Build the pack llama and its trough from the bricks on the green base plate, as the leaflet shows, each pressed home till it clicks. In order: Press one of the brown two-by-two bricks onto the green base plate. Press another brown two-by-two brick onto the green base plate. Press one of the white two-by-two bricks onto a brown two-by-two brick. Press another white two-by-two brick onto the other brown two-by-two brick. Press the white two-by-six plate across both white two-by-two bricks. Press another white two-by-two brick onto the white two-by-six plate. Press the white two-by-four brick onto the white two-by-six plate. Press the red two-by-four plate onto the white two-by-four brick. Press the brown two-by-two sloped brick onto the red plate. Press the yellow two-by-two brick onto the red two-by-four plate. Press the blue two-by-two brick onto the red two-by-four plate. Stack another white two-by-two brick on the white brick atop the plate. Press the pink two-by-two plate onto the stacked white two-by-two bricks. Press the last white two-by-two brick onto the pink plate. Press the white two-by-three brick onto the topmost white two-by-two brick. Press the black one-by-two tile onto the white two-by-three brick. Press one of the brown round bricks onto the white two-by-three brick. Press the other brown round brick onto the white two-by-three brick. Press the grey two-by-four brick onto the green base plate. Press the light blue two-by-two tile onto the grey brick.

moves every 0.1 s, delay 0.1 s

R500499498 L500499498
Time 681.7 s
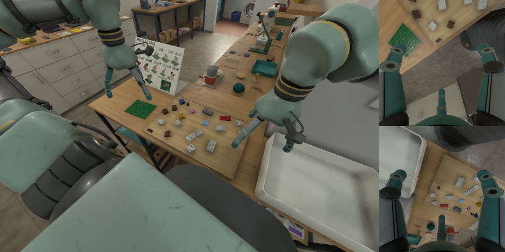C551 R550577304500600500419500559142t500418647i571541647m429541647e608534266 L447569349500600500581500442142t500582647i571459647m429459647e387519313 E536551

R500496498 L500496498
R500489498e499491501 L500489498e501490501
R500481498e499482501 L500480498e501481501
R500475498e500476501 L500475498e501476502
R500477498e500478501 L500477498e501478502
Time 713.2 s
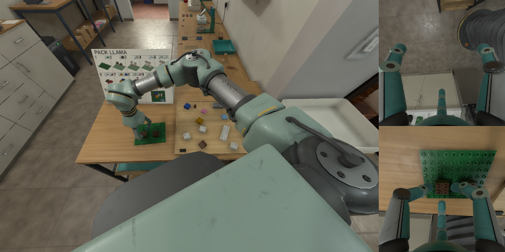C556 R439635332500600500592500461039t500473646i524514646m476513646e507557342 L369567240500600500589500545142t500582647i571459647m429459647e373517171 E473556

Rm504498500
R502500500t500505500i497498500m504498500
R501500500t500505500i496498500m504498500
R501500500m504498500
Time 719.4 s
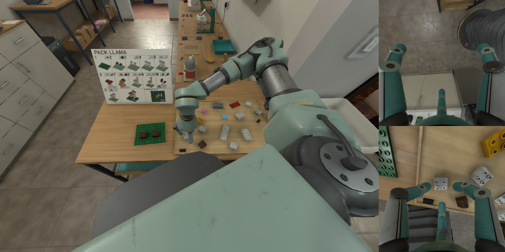C556 R497635327500600501597500477051t500467646i529517646m471517647e559552350 L369567240500600500589500545142t500582647i571459647m429459647e373517171 E473556

hold
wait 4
R501504499
R500509498
R500514497
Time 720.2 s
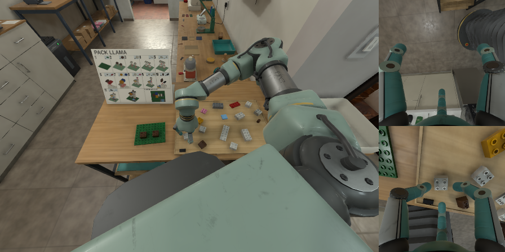C556 R497636327500600501597500477051t500467646i529517646m471517647e559553350 L369567240500600500589500545142t500582647i571459647m429459647e373517171 E473556

R500516498
R501515498
R501511499
R502507499
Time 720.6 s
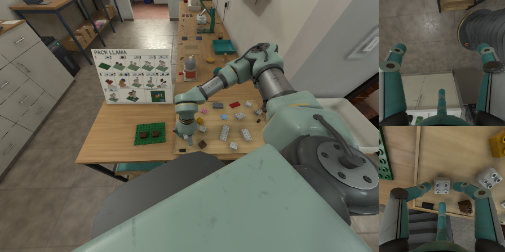C556 R496640327500600501597500477051t500467646i529517646m471517647e558556350 L369567240500600500589500545142t500582647i571459647m429459647e373517171 E473556

R502503499
hold
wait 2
Rt500507500i493496500m507496500
Rt500502500i498499500m502498499
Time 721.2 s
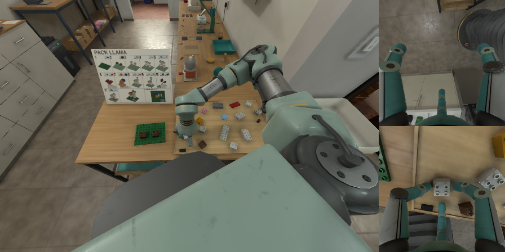C556 R497642327500600501597500477050t500467646i529517646m471517647e558557350 L369567240500600500589500545142t500582647i571459647m429459647e373517171 E473556

Rt500507498i490494497m510494497
Rt500504500i496497500m504497500
Rm503499501
Rt500497501i503501501m501499501
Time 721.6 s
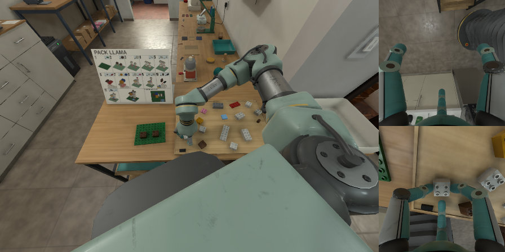C556 R497642327500600501597500477035t500474646i522513646m478512646e558557350 L369567240500600500589500545142t500582647i571459647m429459647e373517171 E473556

Rt500501500i499499500m501500500
Rt500508497i489493495m510494495
Rt500517493i480488490m519489490
Rt500519492i477486487m522487488
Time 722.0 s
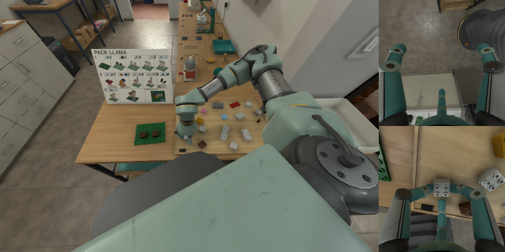C556 R497642327500600501597500477026t500475646i518514645m486508643e558557350 L369567241500600500589500545142t500582647i571459647m429459647e373517171 E473556

R501496500i482484488m515492491
R501490499t500518493i483482489m510494495
R496484500t500513495i489485494m504498499
R487478501499501500500i490485494m503498499
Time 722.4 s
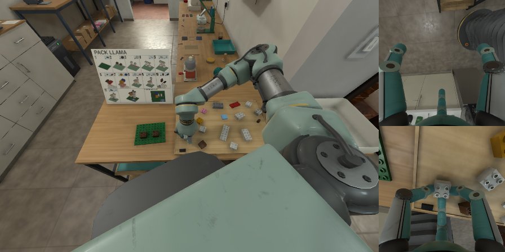C556 R496640327500600501597500477023t500476646i517514645m490506641e558556350 L369567240500600500589500545142t500582647i571459647m429459647e373517171 E473556

R470478503499503500500m504498498
R451481505500506500500t500512495i490484493m504498498
R436486506500509500500
R427489507500510500500i491484493m503498498
